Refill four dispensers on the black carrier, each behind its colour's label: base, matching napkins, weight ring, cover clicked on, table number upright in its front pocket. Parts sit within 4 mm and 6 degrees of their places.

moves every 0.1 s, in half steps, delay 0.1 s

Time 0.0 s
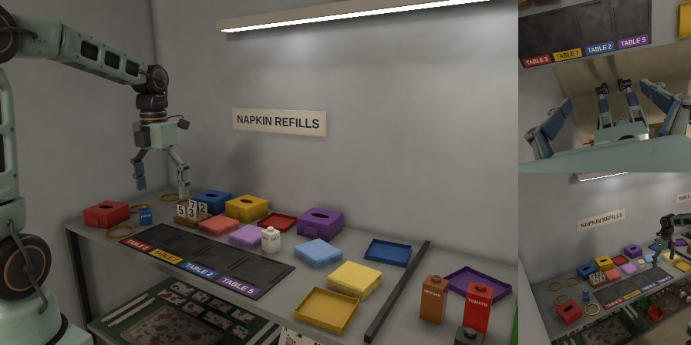C515 R432568466500600500585500448138e392479390

hold
B500499500
B501497500
B503493499
B505489498
B507486498
B508483498
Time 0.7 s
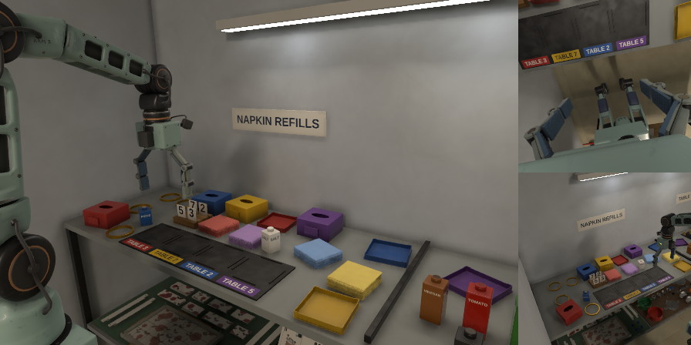C515 R435568465500600500585500448138e395479389

B509480498
B510476497
B511474497
B512471497
B514469496
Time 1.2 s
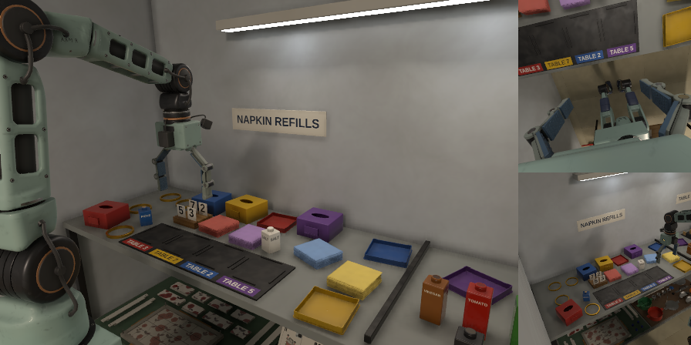C515 R448568463500600500585500447138e407479388

B515467496
B515465496
B516464496
B516463495
B517462495
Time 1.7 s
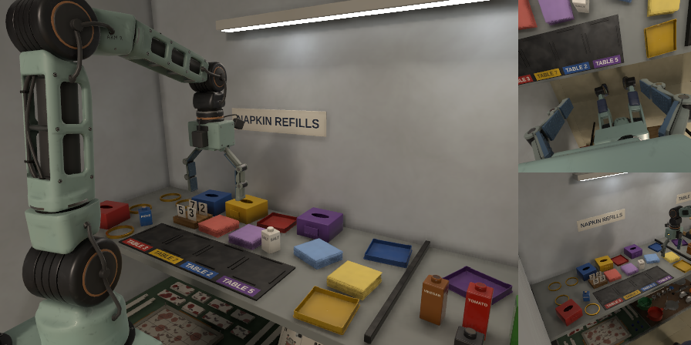C515 R469568459500600500584500446138e427479384

B517460495
B517461496
B517461495
B517461495
B517461495
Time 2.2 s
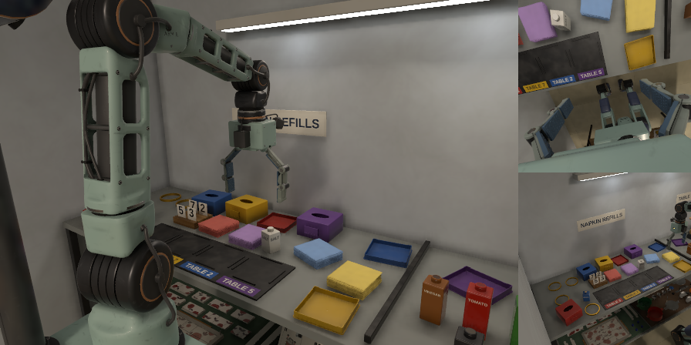C515 R493568454500600500583500444138e450479380

B516462496
B516463496
B515465496
B514468496
B513470496
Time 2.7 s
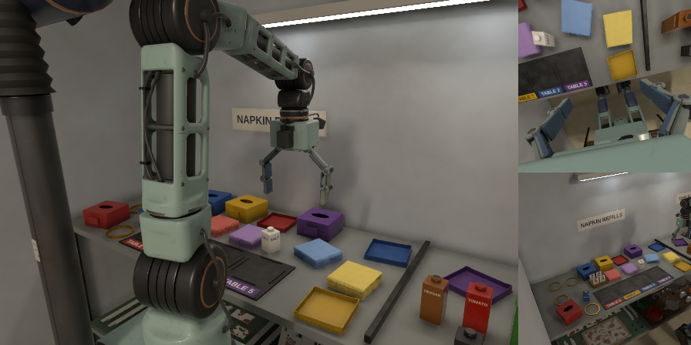C515 R516568449500600500582500443138e472479376

B513472496
B511475497
B510477498
B509480498
B508483498
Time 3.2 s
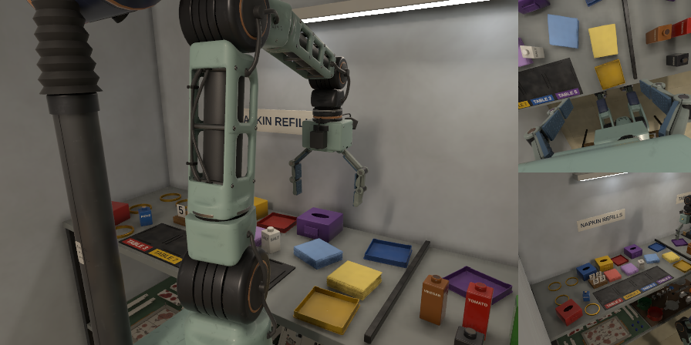C515 R533568445500600500581500442138e487479372

B506486498
B504490499
B503493499
hold
hold
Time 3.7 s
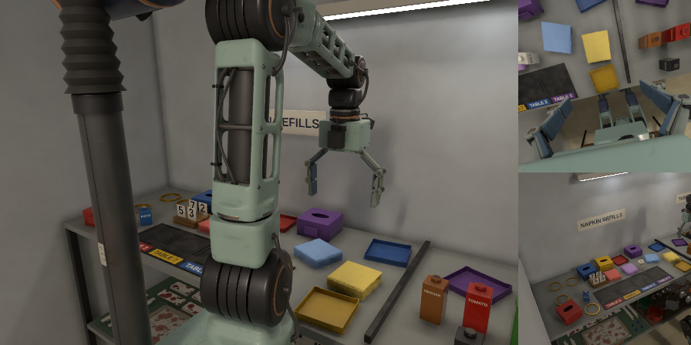C515 R541568443500600500581500441138e495479371

hold
hold
hold
R513508502500496500500
R531516505500488500500
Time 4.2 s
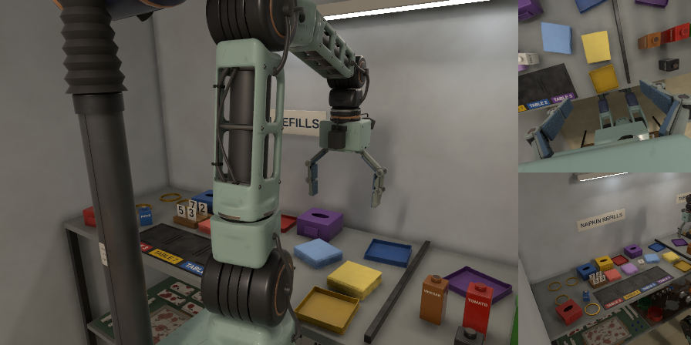C515 R541568443500600500581500441138e495479371

R556530509500480500500
R574540512500474500500
R587546511500468500500
R591548513501466499500
R594550513501466499500
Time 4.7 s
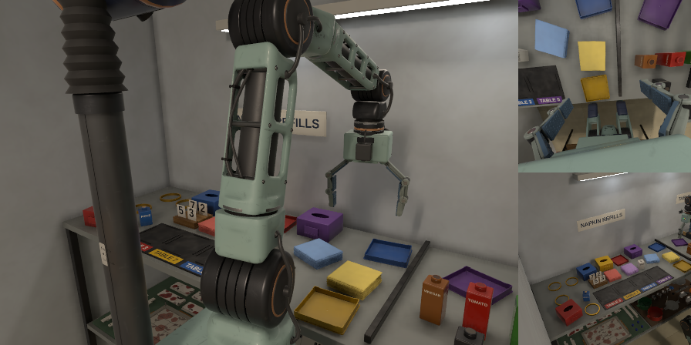C515 R557577446499600500591501459138e502482382

R593548514500468497500
R591548513500466497500
R591548513501466499500
R593550514501466499500
R593550514501466499500
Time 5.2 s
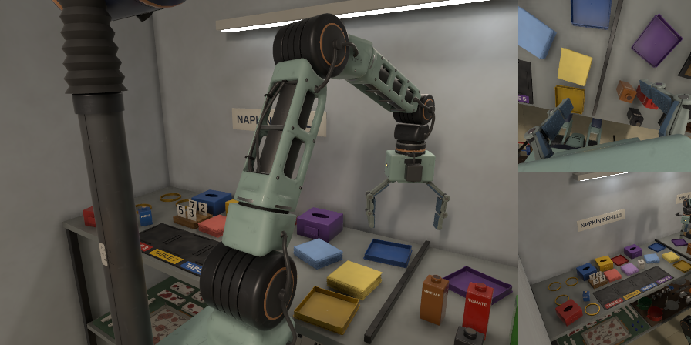C515 R582590449499600500599501490138e519490397

R593548514500466497500
R593548514500466497500
R594550516501466499500
R593550514501466499500
R593548514501466499500
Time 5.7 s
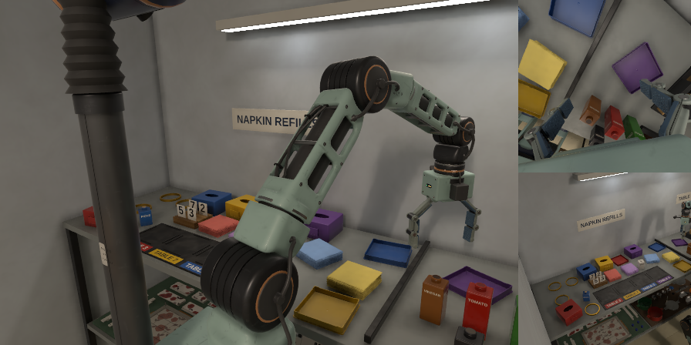C515 R607604453499600499598501522138e539506406

R590548517500468497500
R580552515502472496500
R569558511503476497500
R545562508501484499500
R522564504501492499500
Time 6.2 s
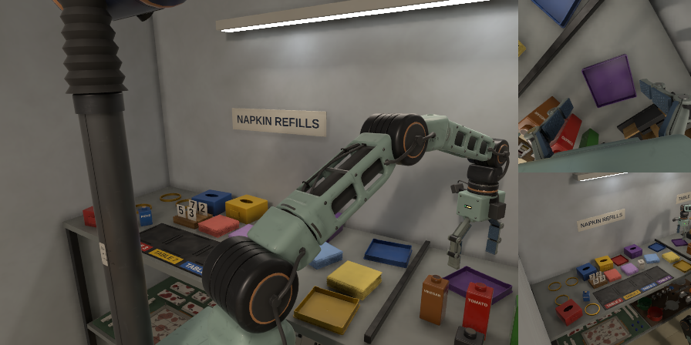C515 R629618456499600500588501548138e557530410

R505548503
R501528501
R499514501
hold
hold
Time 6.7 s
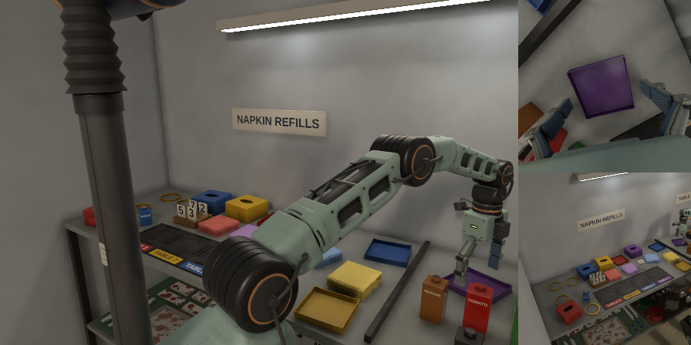C515 R632629457500600500586500551138e560538411

hold
hold
R497510497499498499500
R496520496
R496524498
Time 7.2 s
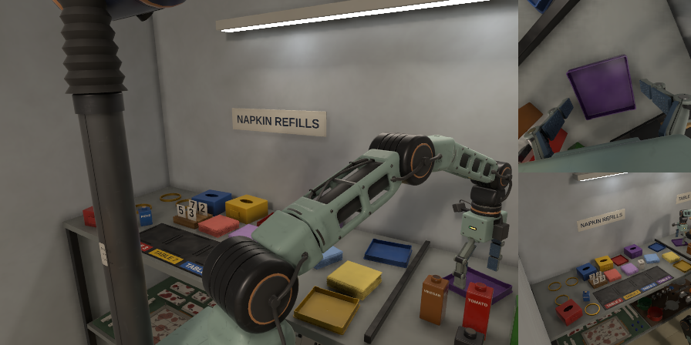C515 R631630457500600500585500552138e560537411

R499520499
R500512500
hold
hold
R500500500500500500477
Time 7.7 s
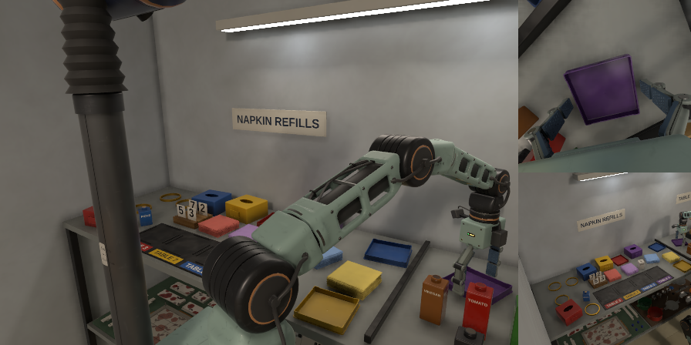C515 R631634457500600500585500552138e560538411

hold
hold
hold
hold
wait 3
R500482500
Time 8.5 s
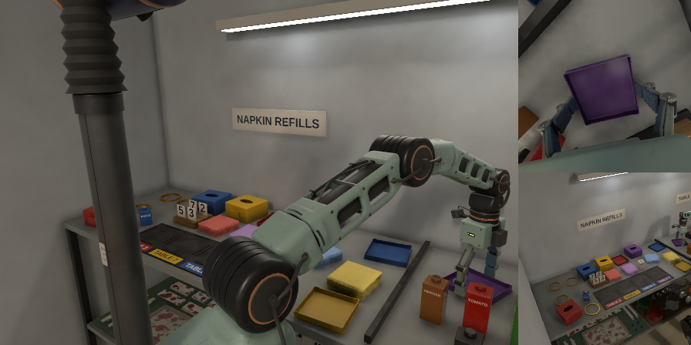C515 R631634457500600500585500552119e560538411

R500460500
R500428500
R497408500
R489408502499502501500
R473422505499506501500
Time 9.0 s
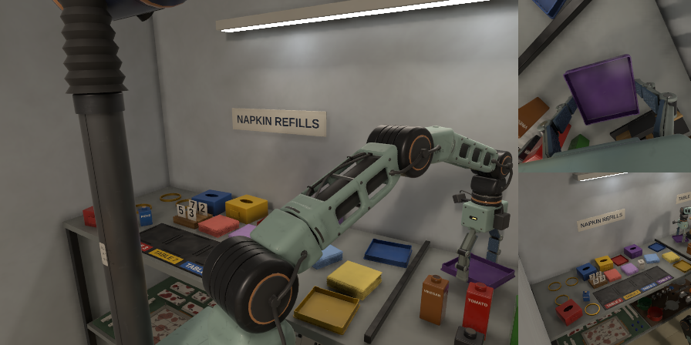C515 R631620457501600500585499552119e558532410

R444450512500514500500
R415466516500520500500
R397476519500524500500
R393484520499524501500e426432507
R392494520499524501500
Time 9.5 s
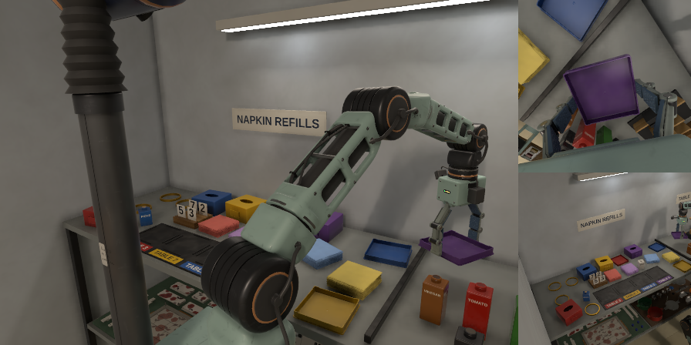C515 R614607460501600500592499539119e545514409

R390502523500526503500
R390510523500526503500
R391516522499526501500
R391518522500526500500
R394518522501526501500
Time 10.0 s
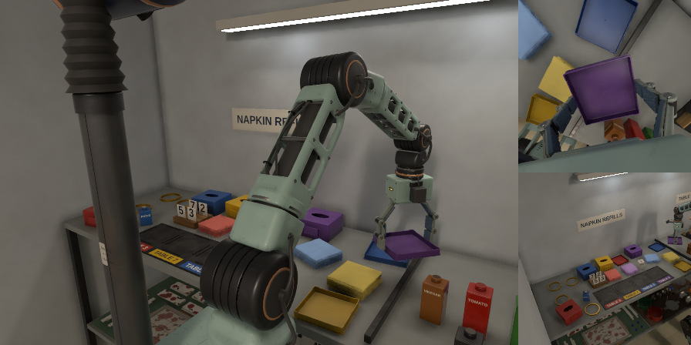C515 R584608466500600499599500516119e527501410

R392518523501526501500
R390518523499526501500
R391518522499526501500
R394518522501526501500
R392518523501526501500
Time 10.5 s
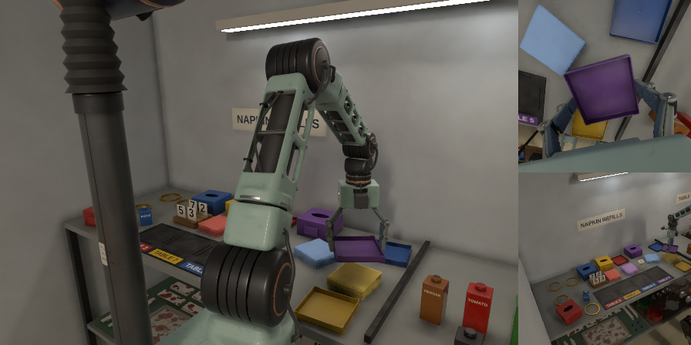C515 R554613471501600499600499491119e512496411

R391518522500524500500
R391518522500524500500
R392516520501526501500
R391518522501526501500e448504511
R394518522501526501500e445506514
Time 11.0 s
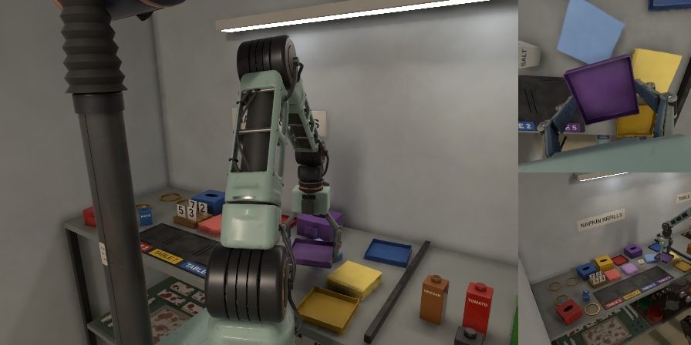C515 R525618477501600500594499467119e499494413

R391518522500526503500
R395518521500524500500
R407524518500522500500
R425528515501518501500
R453528510501512501500
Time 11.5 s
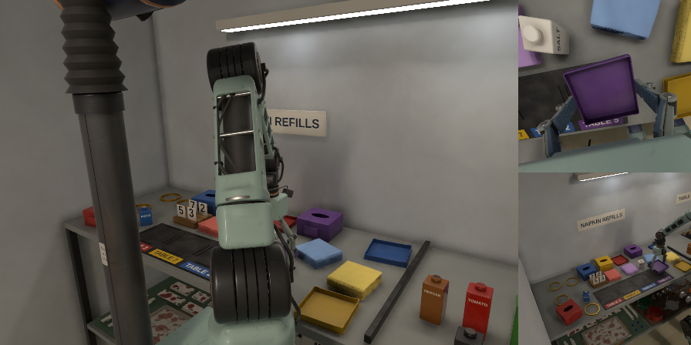C515 R497624483501600499584499446119e485497417

R478524506501506501500
R491514502
hold
hold
hold
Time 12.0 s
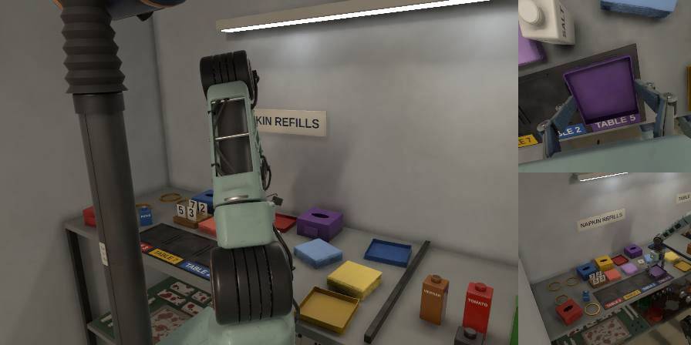C515 R490629484500600500581500441119e482499420

hold
R500506497
R502514496
R502518496
R501514499
R500508500
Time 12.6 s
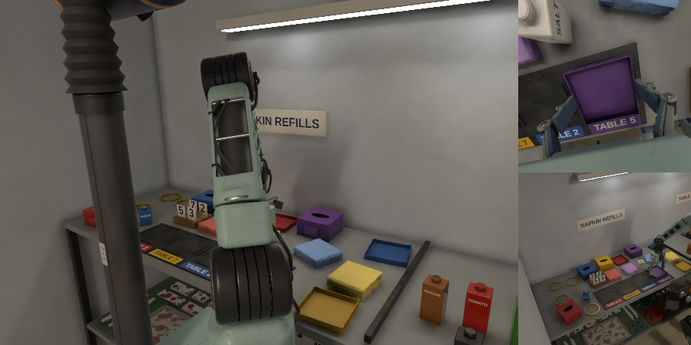C515 R490631483500600500581500441119e482500421

hold
hold
hold
R500500500500500500510
hold
hold
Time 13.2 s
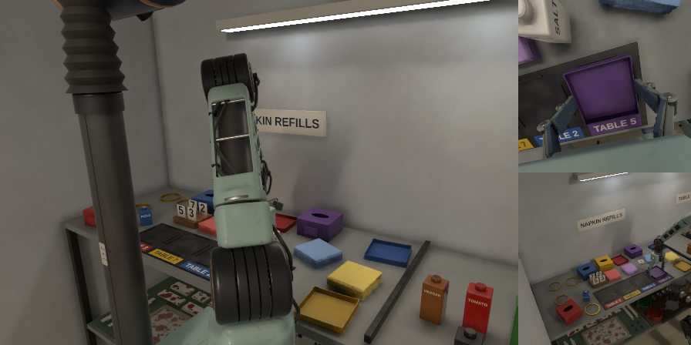C515 R490632484500600500581500441121e482501421

hold
hold
hold
R506484500500502500500
R517468504501506499509
R542452508503516497500
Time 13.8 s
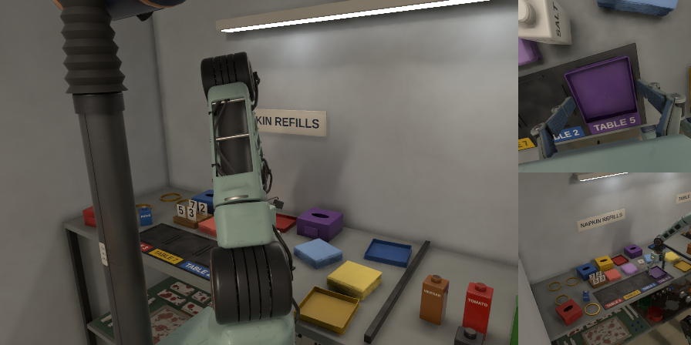C515 R491630484500600500580500440129e482500421

R566444514504528496500
R588444518505536493500
R597454519506540492500
R605474522506542492500
R608494522505544490500
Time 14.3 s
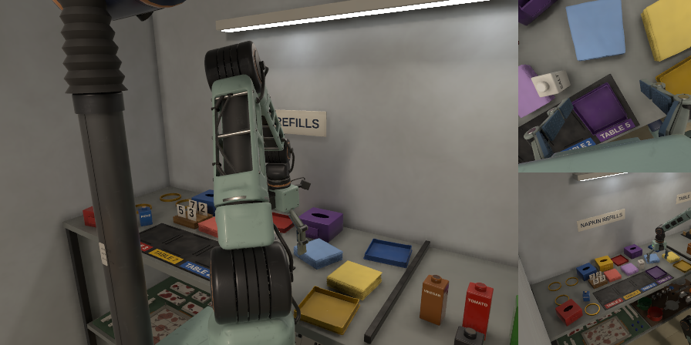C515 R512617488506600504559500419138e486496416

R611506522505544488500
R609508524505544488500
R611510522505546488500
R609512521504544489500
R608510522504544489500
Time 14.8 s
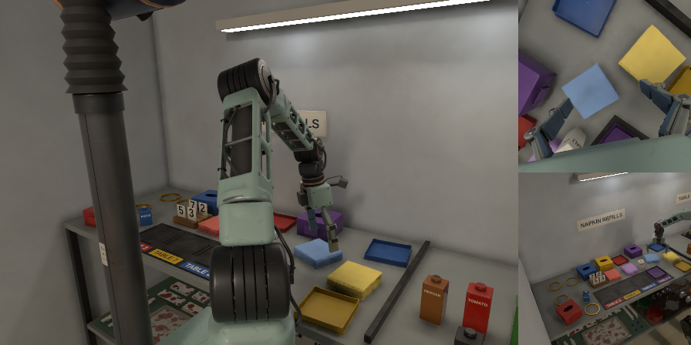C515 R542618494517598503520499402138e490504426

R608508522502544487500
R606510521499544487500
R608510519499544487500
R609510521499544487500
R605512522499542487500
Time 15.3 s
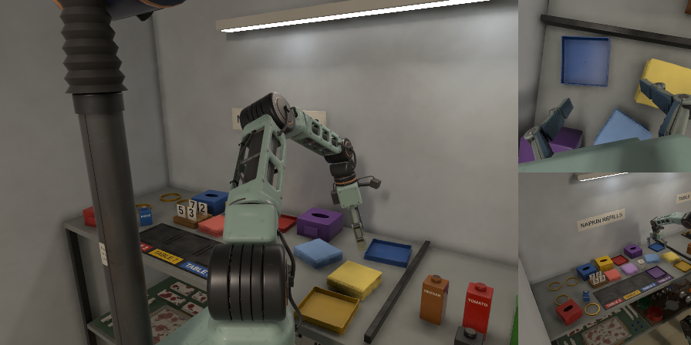C515 R571621500527596493477499403138e500521439

R592520520499536490500
R570526516499526493500
R543524510500516494500
R521522506500508497500
R507512505
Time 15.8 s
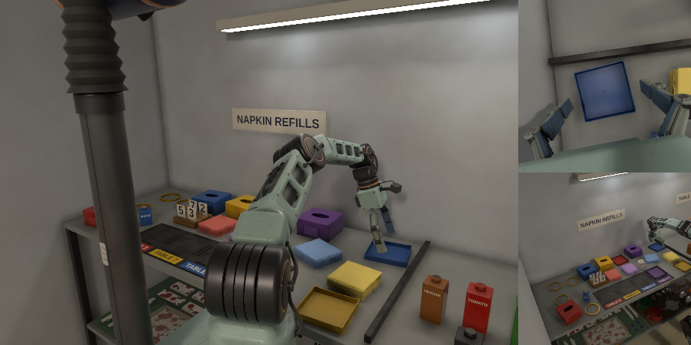C515 R590627504530594483452499412138e517544446

R503504503
hold
hold
hold
hold
R501512499501500499500
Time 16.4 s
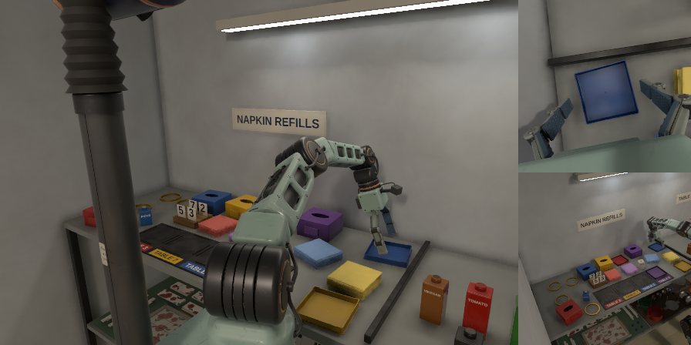C515 R590628504530594483452499412138e518547446

R503522497
R501524499
R500518500500498500500
R500510500
hold
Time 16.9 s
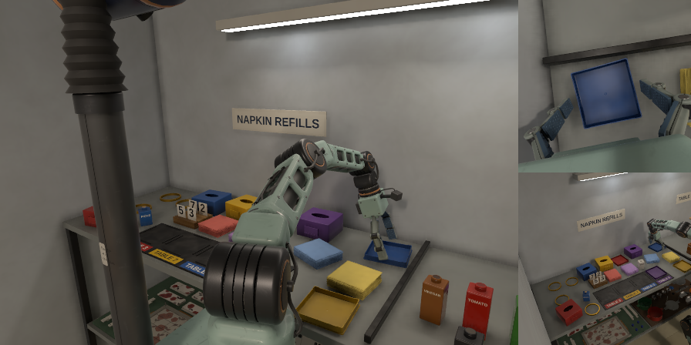C515 R591632504530594484452500412138e518548447

hold
R500500500500500500477
hold
hold
hold
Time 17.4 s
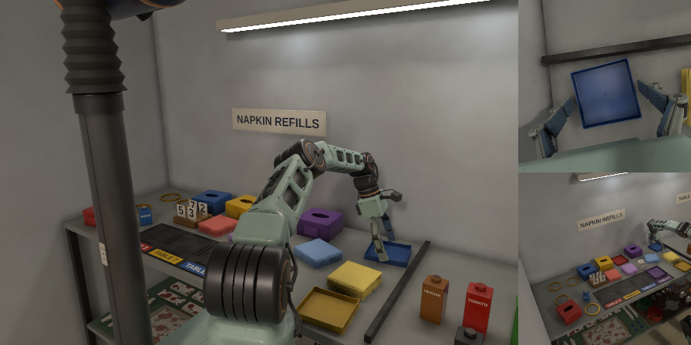C515 R591633504530594484453500412126e518548447

hold
hold
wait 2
R500482500
R494464500
R476450500500492500500
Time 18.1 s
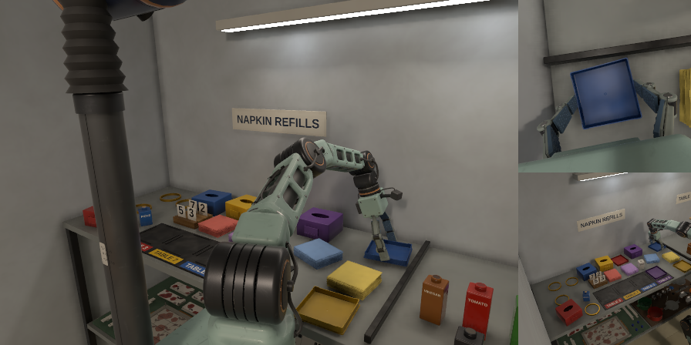C515 R591630504531594484453500412119e517547446

R453448501500484500500
R422454502500476500500
R402466501499470499500e406424484
R391472500497468500500e405430477
R388474500499466501500
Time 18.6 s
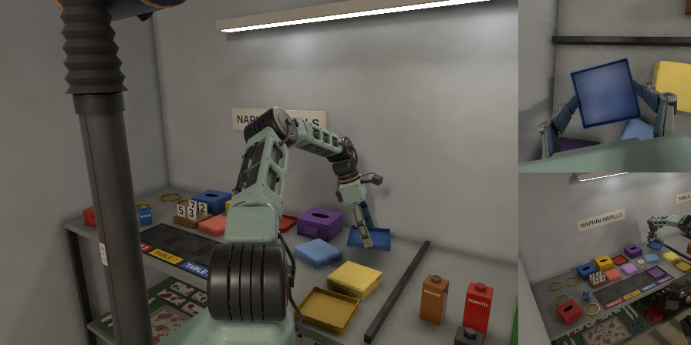C515 R572619504534594491472501404119e501529443

R389472502499466501500
R392472502499466501500
R389472505499466501500
R392474502499468501500
R389476502499466501500
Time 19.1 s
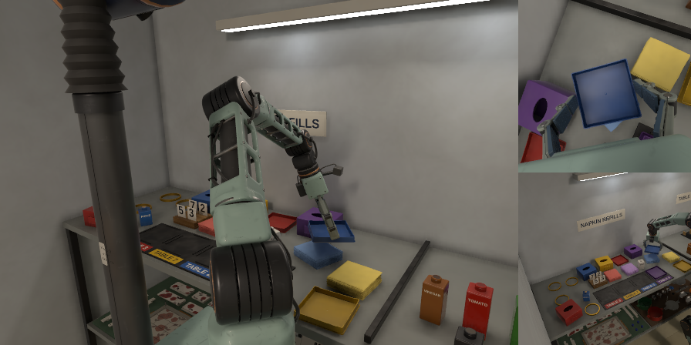C515 R542611504534594502504501400119e482512433

R389480502497466500500
R385488503499464501500
R388496503500466500500
R389500502500466500500
R387500502499464501500
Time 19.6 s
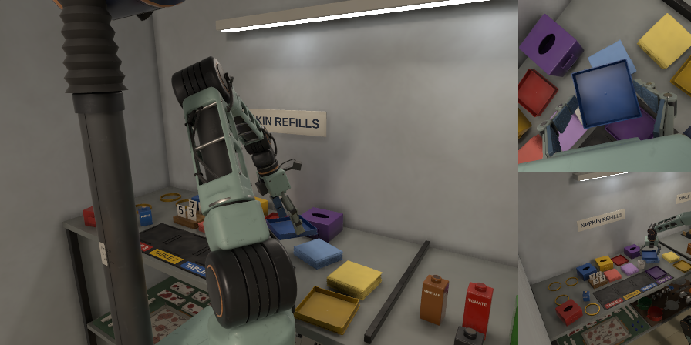C515 R512608505532594513536500407119e470503421

R387500502499464501500
R388502503499466501500
R391514503500466500500
R392528502500466500500
R399546501500468500500
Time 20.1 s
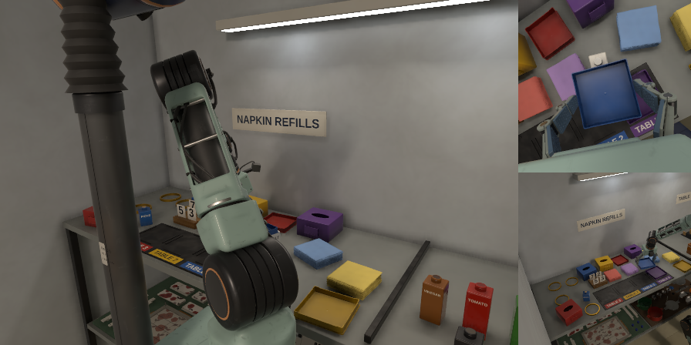C515 R482610505527594522565499424119e462500414

R405558501500470503500
R423562501500476503500
R442560501501482501500
R463546501501488501500
R482530500
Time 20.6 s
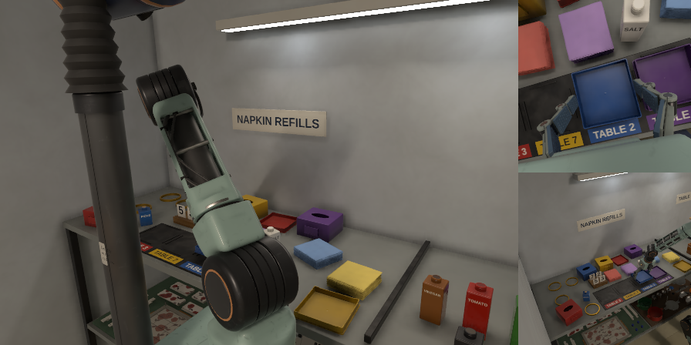C515 R461625505521594527580500440119e454506416

R494514500499498501500
hold
hold
hold
hold
R504502504
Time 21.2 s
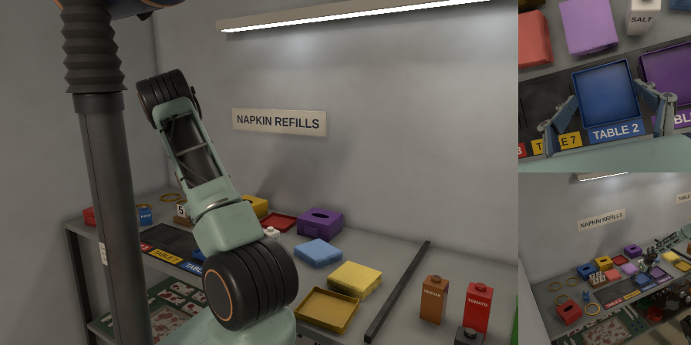C515 R459628505520594527581500441119e453507418

R507506507
R505510506
R503512503501502499500
R503508500
R501504499500500500500
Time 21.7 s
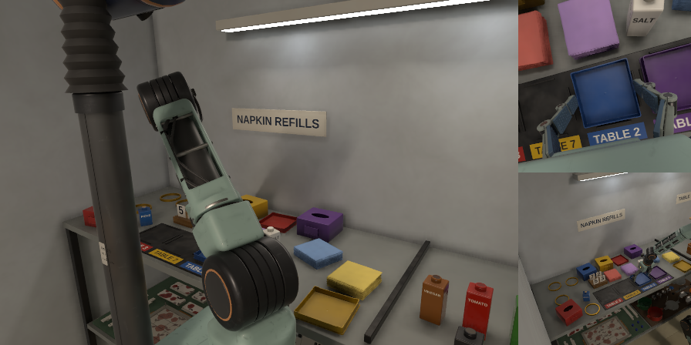C515 R460630507520594528581500441119e453509419

hold
hold
R500500500
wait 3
R500500500500500500510
hold
hold
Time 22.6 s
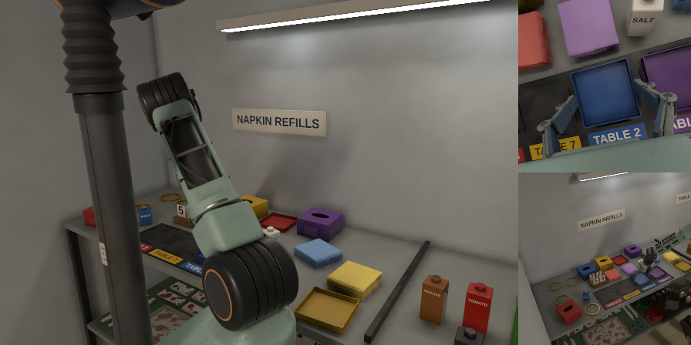C515 R460630507520594528581500441120e453509419

hold
hold
hold
R501508501
R501514501500500500486
R501512501
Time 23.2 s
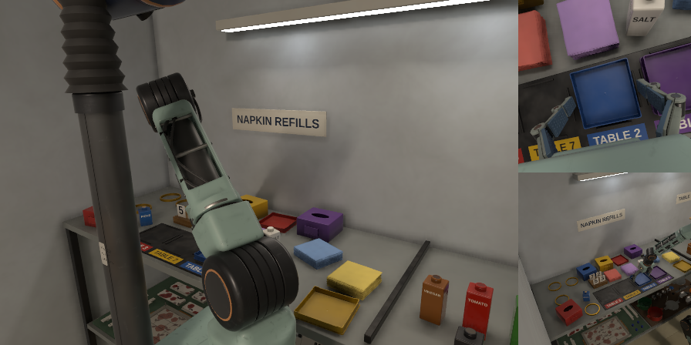C515 R461631507520594528581500441129e453509419

hold
hold
hold
hold
hold
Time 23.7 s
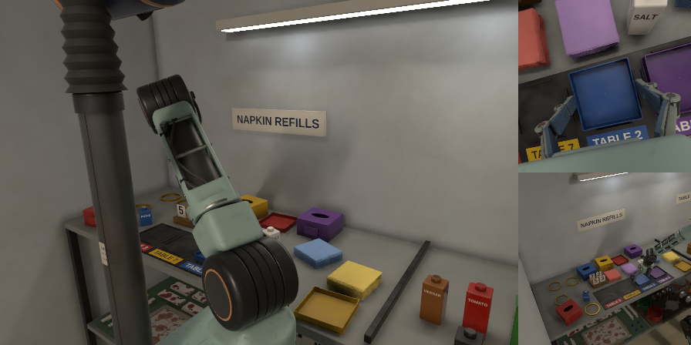C515 R461631507520594528581500441120e453510420

hold
hold
R501502499500498500495
hold
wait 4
R500492500
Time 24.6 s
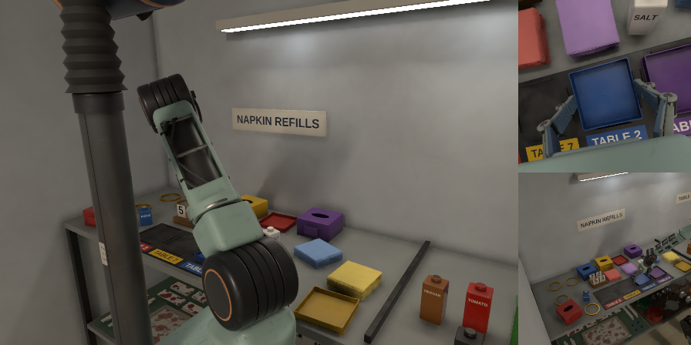C515 R461631507520594528581500442119e453509420

R500484500
R497480497500502500500
R495484494
R495492494
hold
